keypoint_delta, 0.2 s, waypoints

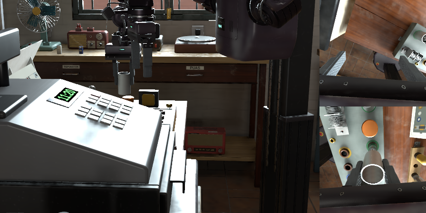R -116 353 1661, 1 100 0, -100 1 7, 39. L -47 247 1324, 0 100 0, -28 0 96, 110. Base. Camera 561, 0 26 97, 100 0 0

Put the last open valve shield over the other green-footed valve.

R500510499487500502511500500 L500500500 B500500500
